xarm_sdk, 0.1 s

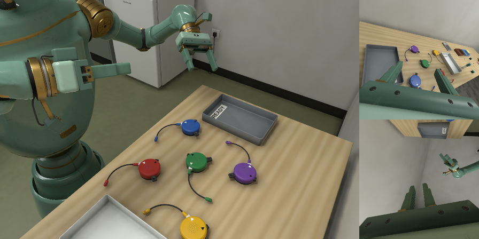R 467 4 382, 36 92 -18, -87 26 -42, 20. L 437 361 211, 72 -52 -47, -45 -86 26, 82. Camera 817 -285 638, -44 61 -66, 81 59 0
right.set_servo_cartesian([467.5, 3.8, 382.3, -112.8, 63.0, -41.9])
right.set_gripper_position(154)
left.set_servo_cartesian([437.0, 360.8, 211.1, 151.1, -57.9, -2.5])
left.set_gripper_position(634)

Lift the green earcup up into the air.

right.set_servo_cartesian([475.6, -0.9, 375.5, -113.6, 54.9, -39.1])
left.set_servo_cartesian([468.3, 324.9, 193.1, 157.7, -50.8, -4.4])
